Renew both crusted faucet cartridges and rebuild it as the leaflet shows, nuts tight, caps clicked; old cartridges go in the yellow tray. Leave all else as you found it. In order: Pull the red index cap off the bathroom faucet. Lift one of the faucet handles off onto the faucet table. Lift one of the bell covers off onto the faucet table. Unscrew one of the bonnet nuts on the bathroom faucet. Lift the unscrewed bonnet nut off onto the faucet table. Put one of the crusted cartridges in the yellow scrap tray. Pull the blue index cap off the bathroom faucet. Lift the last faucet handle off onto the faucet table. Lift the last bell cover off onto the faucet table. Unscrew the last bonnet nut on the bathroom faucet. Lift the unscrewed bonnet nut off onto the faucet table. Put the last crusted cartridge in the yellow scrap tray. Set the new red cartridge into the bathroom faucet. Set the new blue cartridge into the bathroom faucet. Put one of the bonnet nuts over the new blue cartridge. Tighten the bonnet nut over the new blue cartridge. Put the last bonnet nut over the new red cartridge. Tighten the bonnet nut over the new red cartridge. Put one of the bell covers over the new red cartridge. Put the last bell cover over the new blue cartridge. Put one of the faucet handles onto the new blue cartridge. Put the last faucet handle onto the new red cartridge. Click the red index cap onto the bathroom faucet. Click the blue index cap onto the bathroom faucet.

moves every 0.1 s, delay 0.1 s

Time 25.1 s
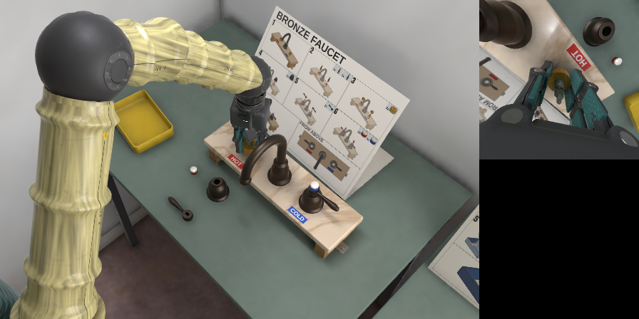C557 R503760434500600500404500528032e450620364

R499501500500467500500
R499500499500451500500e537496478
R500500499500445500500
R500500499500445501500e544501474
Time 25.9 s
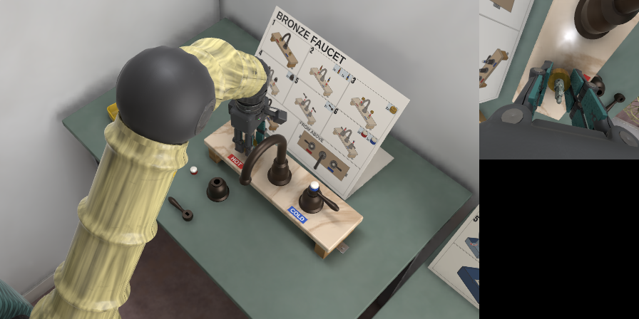C557 R503760434500600500452500412032e476621350

R500500500499447501500
R500500500499447501500e542517479
R500500500499447500500
R500500500499447500500e539522481
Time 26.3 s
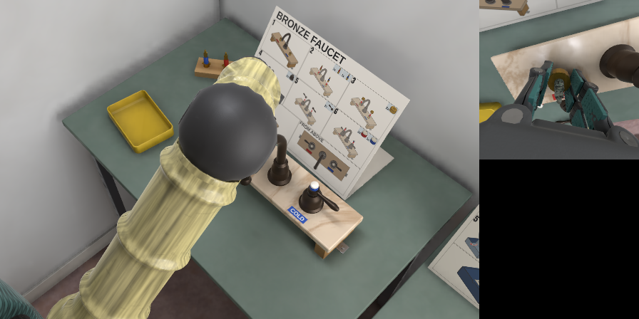C557 R503760434500600500531500405032e494627341

R500500500499446500500
R500500500499446500500
R500500500499447500500e532524486
R500500500500459500500
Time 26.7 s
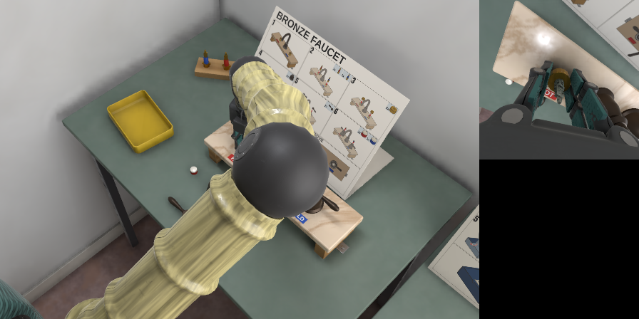C557 R503760434500600500591500458032e510637334

R500500500500480500500
R500500500
hold
hold
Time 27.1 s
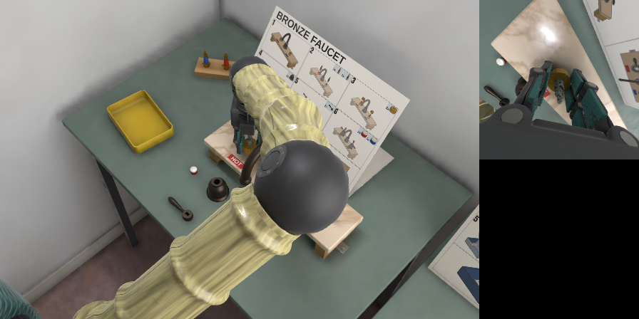C557 R503760434500600500599500484032e516642331

R500501500500500500500
hold
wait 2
R500501500500501500513
hold
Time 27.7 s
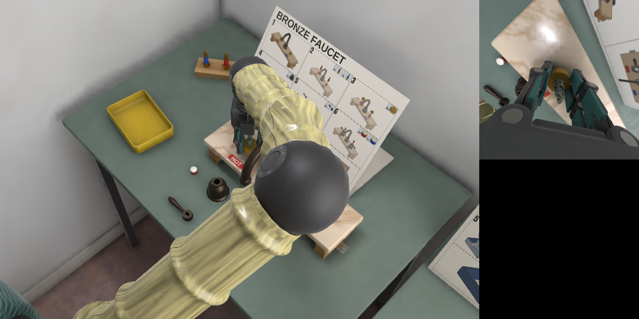C557 R503760434500600500599500485032e516642331

hold
hold
R499500500500509500500
R499500500500530500500e484486505
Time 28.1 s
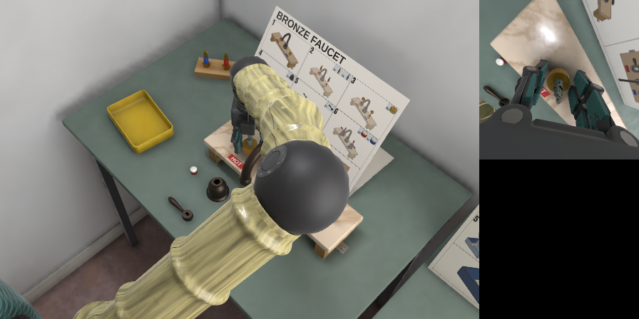C557 R503760434500600500599500484045e516642331

R498500500500547500500
R498500500500553500500e469475512
R499500500500554500500
R500501500500554500500e465477514
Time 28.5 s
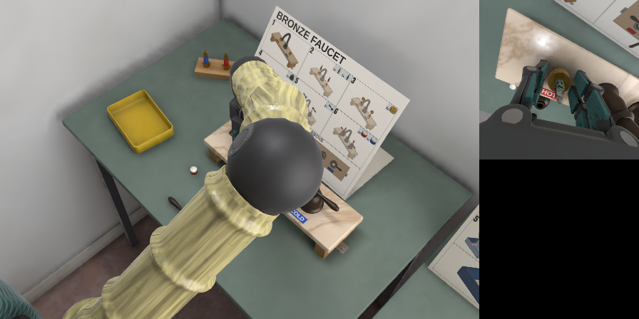C557 R503760434500600500572500431045e507634335

R500501500500553500500
R499500500500553500500
R499500500500553500500e460483517
R499501500500553500500
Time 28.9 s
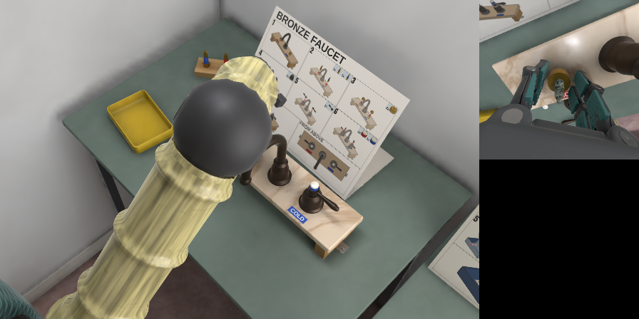C557 R503760434500600500499500400045e490625343

R500501500500554500500e460488518
R500501500500554500500
R500501500500553500500e459492520
R499501500499553500500e459495520
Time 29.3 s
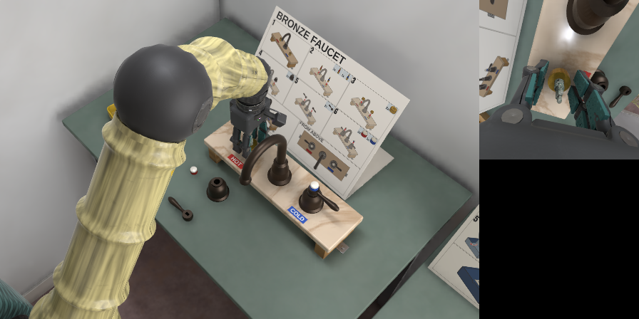C557 R503760434499600500420500440045e469620354

R499501500499553499500
R500501500500553499500e458499521
R499500500500545500500
R500501499500524500500
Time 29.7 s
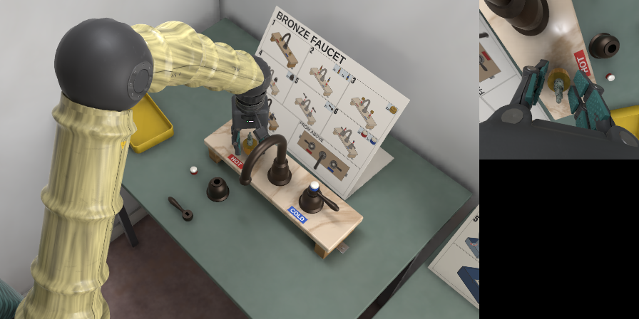C557 R503760434500600499400500507045e455619361

hold
hold
hold
R500500500500500500460
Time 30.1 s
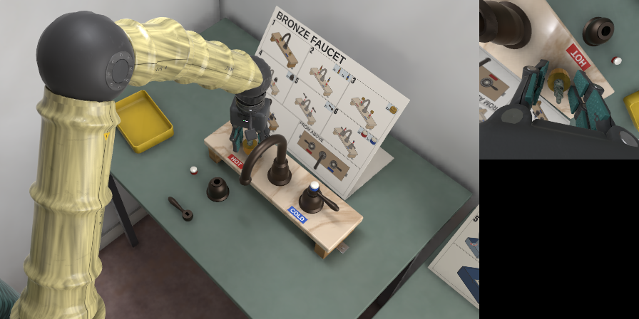C557 R503760434500600500404500528045e450620364

R500500500500500500460
R500501500500500500461
R499501500
R499501500500491500500
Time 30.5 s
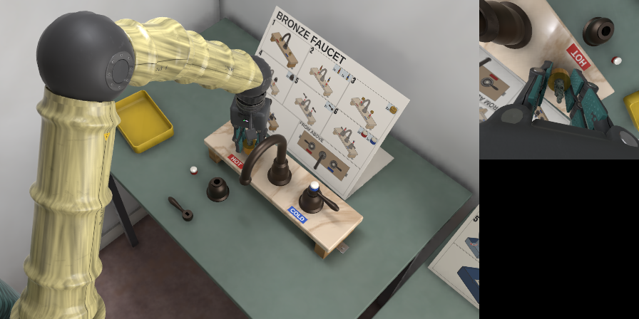C557 R503759434500600500404500528033e450620364

R499501500500470500500
R499501500500453500500e535497478
R499501500500447500500
R499501500500446500500e543501475
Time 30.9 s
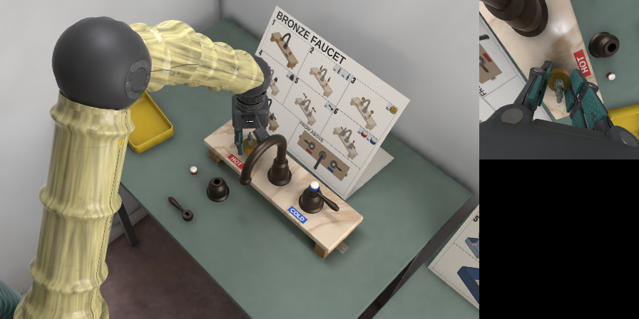C557 R503759434500600499401500489032e459619359

R499501500500446501500
R500501500500446501500
R500501500500446501500e543509476
R499500500500447501500
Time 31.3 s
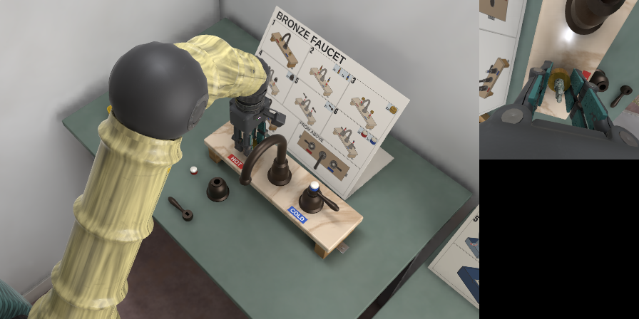C557 R503760434501600499440500420032e476621350

R500500500500447501500e544515477
R500500500500446501500
R500500500499446501500e543520480
R500500500499447501500
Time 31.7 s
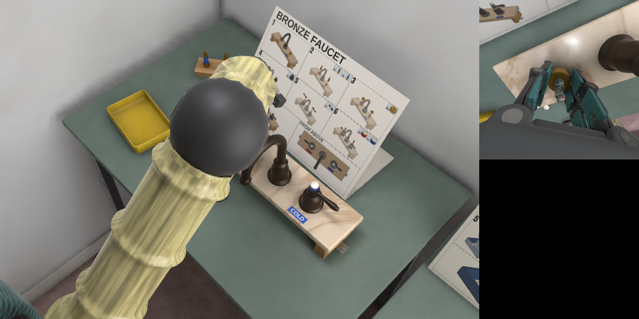C557 R503760434500600500517500402032e494627341

R500500500499447501500e538524483
R500500500499446501500
R500500500500446500500e532525486
R500500500500455500500
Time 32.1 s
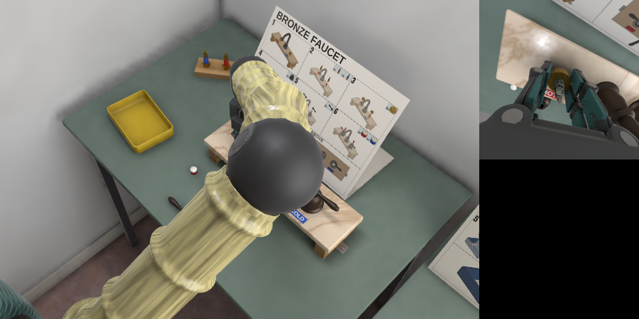C557 R503760434500600500584500445032e510637334

R500500500500476500500
hold
hold
R500500500500501500512
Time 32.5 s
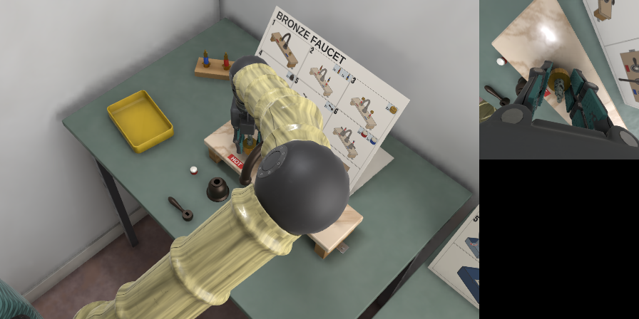C557 R503760434500600500599500484032e516642331

hold
hold
R499501500
R499501500500501500500
